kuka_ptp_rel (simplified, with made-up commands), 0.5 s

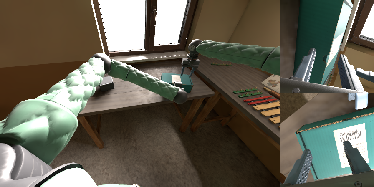R joints 97 28 -102 78 97 -83 42, 926 -116 164, 0 0 -100, -12 99 0, 57. L joints 86 20 -110 106 10 -88 20, 845 -49 93, 93 12 -34, 34 5 94, 41. Torso joints 591. Base. Head 17 42. Camera 145 23 606, 70 22 -68, 29 -96 0

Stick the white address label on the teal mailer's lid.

R: PTP_REL {A1 1.63, A2 7.19, A3 0.16, A4 0.22, A5 0.55, A6 -1.70, A7 -6.99}
R: GRIP(91.1)
L: PTP_REL {A1 5.48, A2 11.71, A3 4.76, A4 6.82, A5 19.79, A6 6.83, A7 -9.70}
L: GRIP(78.8)
SET_torso({t1 -1.2})
